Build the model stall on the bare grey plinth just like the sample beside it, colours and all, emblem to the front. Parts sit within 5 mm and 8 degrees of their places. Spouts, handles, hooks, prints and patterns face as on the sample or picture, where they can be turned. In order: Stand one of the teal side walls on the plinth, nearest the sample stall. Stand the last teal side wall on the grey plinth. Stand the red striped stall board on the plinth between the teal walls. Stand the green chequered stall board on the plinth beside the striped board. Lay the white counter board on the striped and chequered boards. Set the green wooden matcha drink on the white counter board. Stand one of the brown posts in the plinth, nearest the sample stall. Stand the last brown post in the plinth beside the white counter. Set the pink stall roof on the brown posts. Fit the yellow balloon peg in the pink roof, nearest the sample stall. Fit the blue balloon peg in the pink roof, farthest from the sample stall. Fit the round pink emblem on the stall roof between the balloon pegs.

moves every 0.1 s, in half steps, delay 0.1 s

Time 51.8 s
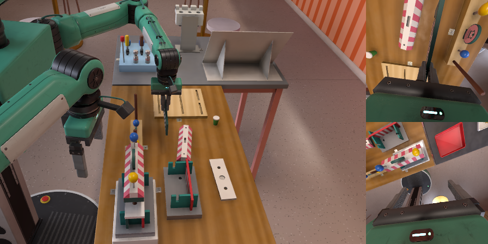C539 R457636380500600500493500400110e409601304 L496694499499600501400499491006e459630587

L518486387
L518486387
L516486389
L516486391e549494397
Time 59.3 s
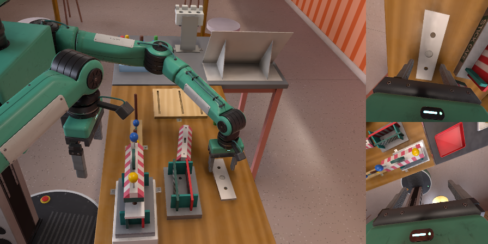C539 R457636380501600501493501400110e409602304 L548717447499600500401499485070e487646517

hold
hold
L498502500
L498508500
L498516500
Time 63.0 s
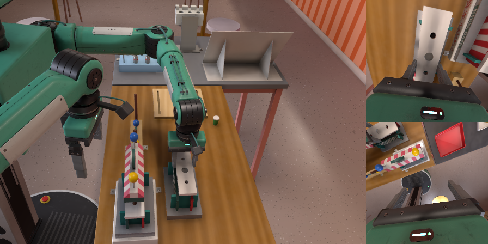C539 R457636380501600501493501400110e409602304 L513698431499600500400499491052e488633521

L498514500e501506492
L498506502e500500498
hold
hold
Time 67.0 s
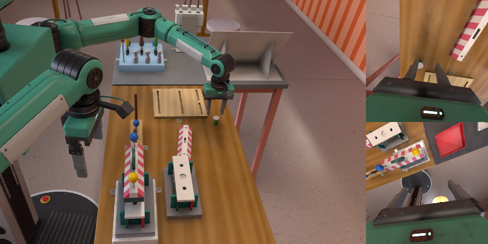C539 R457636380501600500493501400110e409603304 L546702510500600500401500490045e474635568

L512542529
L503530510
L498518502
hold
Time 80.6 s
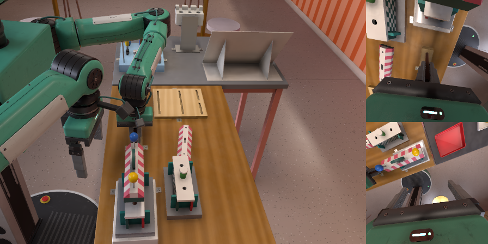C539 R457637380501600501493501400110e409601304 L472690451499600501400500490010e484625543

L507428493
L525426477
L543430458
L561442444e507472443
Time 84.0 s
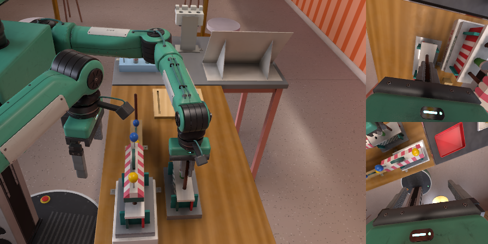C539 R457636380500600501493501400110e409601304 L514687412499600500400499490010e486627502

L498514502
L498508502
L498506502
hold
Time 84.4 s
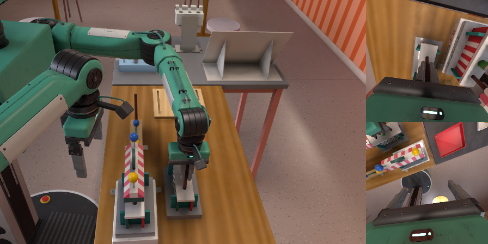C539 R457636380501600501493501400110e409601304 L514690412499600500400499490010e486628501

hold
hold
L498508502
L498514502
L498522502
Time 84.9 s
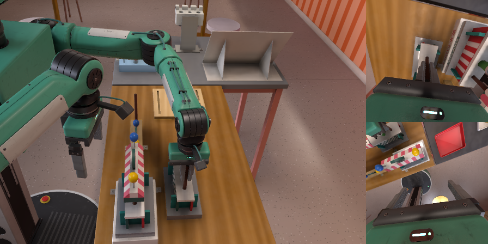C539 R457636380501600501493501400110e409601304 L514691412499600500400499490010e486629501

L498526502
L498524502
L499520504
L499522504
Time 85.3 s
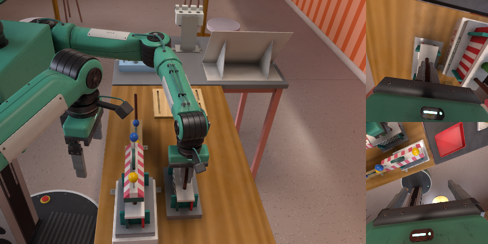C539 R457636380501600500493501400110e409601304 L514693412500600500400500490010e486630501

hold
L498522502
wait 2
L498516502
L498510502
L498504502
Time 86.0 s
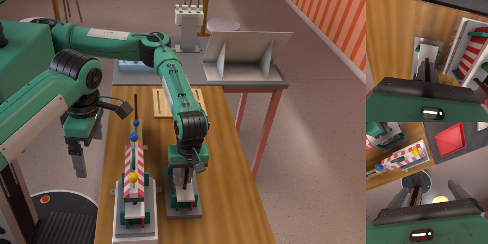C539 R457636380501600501493501400110e409601304 L514693412500600500400500490010e486630501

L499500504500500500515
hold
hold
hold
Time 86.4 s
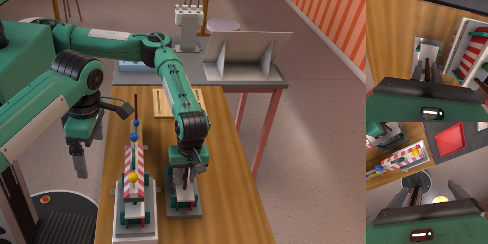C539 R457637380500600501493501400110e409601304 L514694412499600501400499490025e486631501

hold
hold
hold
L498492500
L498484500
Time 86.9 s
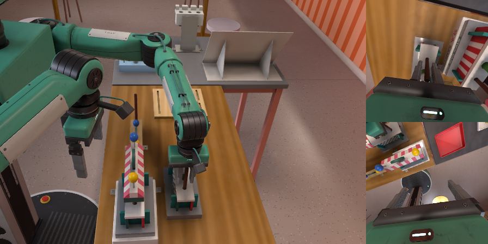C539 R457636380501600501493501400110e409601304 L514693412499600501400499490025e486630502

L498468502
L498454502
L496440502e497466494
L495434505e496460499
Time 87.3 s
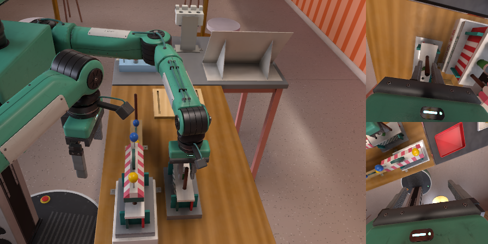C539 R457636380500600501493501400110e409601304 L514688412499600501400500490025e486628502

L492430515
L484434530
L469448558
L456464582
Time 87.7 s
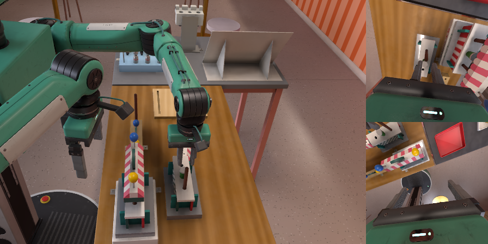C539 R457636379500600501493501400110e409601304 L512674415500600501400500490025e486619505

L448480599e499486605
L445490604e494488608
L445494602
L445496602
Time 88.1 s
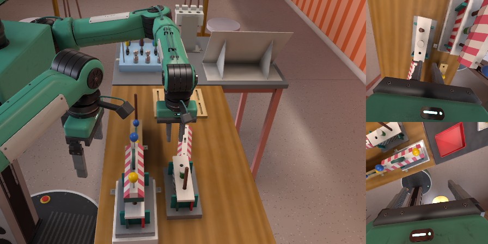C539 R457636380500600501493501400110e409601304 L503669434500600500400500490025e486615526

L445496604
L445496604500500502503e473502600
L445496604e466498597
L445496604e460502598
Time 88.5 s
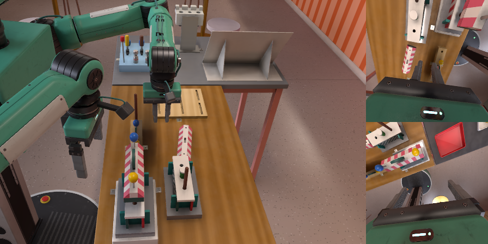C539 R457636380500600501493501400110e409601304 L492668455500600500400500490025e481616548

L445496604e454506599
L445498604e448508595
L445498602e442510594
L445500602e434514595
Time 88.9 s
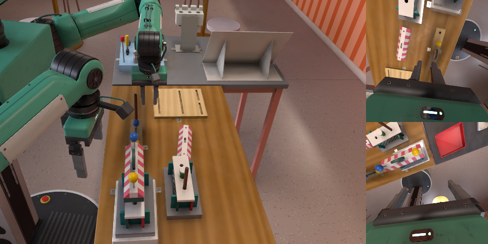C539 R457636380500600501493501400110e409601304 L481667476500600500400500490028e471616569

L446506598e429516590
L451514591
L464526567
L479534539
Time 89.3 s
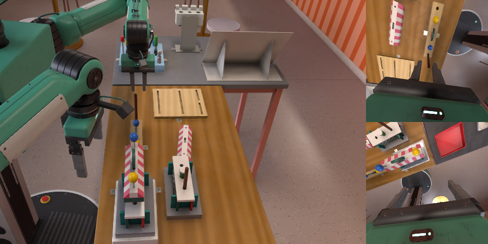C539 R457636380501600501493501400110e409601304 L470669497500600500400500490028e456619589

L490530517
L497518504
L498506500
hold
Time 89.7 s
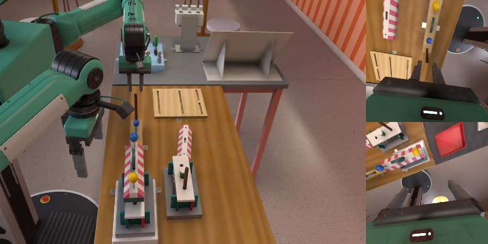C539 R457636380500600501493501400110e409601304 L468674502500600500400500490028e451623594

hold
hold
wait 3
L498500498
hold
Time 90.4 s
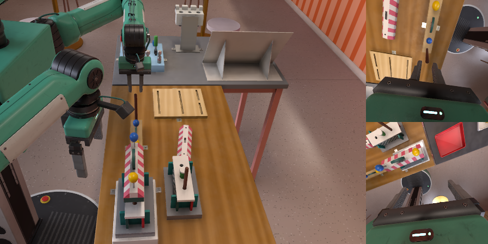C539 R457636380500600500493501400110e409601304 L468675502499600500400499490028e452623594

hold
hold
L498502500
L498508500
L498520500
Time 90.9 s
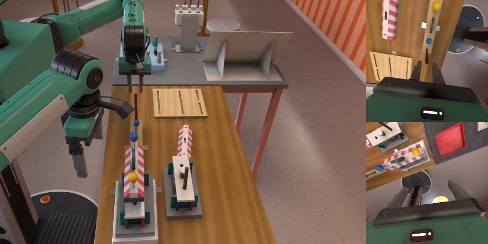C539 R457636380500600500493501400110e409601304 L468675502499600500400499490028e452623593

L498530500
L496536501
L496540501
L498540502
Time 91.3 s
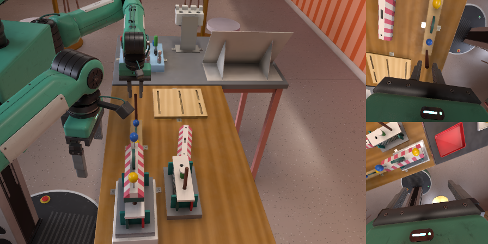C539 R457636380500600500493501400110e409601304 L467682502499600500400499490028e452626593

L498540502
L498536500e503508496
L498532500e503506496
L498520500e503508496
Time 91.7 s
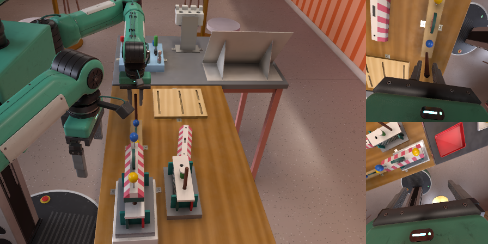C539 R457636380500600500493500400110e409601304 L467690502499600500400499490028e453630593

L498512500
hold
hold
hold
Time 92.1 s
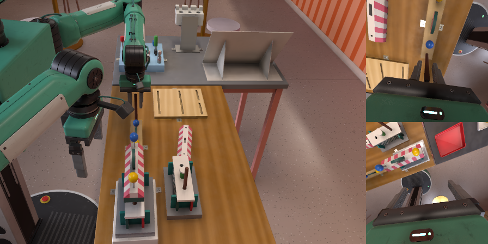C539 R457636380500600500493501400110e409601304 L467693502499600500400499490028e453631593

L498498500502500500472
hold
hold
hold
hold
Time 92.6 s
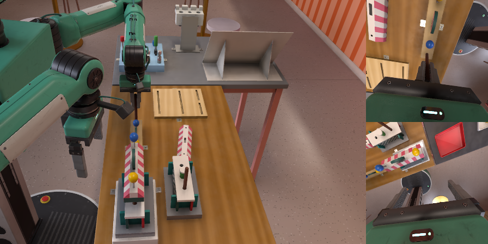C539 R457636380500600500493501400110e409601304 L467693502499600501400500490010e453631593

hold
L498494500
L498486500
L498470500
L498456500
L498440500
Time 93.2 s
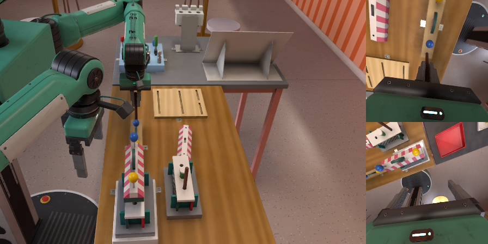C539 R457636380500600500493500400110e409601304 L468690502499600501400499490010e453630593

L501428496
L512418482
L521418463e532456466
L537432441e549456445
